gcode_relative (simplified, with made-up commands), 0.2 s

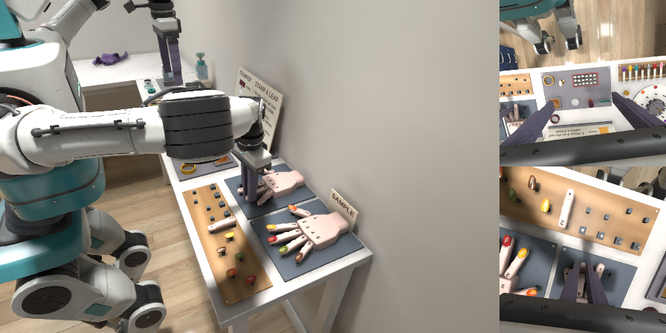R 482 -207 29, 0 0 -100, -9 100 0, 15. L 403 179 269, 0 0 -100, 0 100 0, 128. Base. Camera 214 -725 556, 37 72 -59, 89 -46 0

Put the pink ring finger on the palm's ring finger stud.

T1 G91 G1 X0.0 Y0.0 Z0.0 A0.0 B0.0 C0.0 S25.9
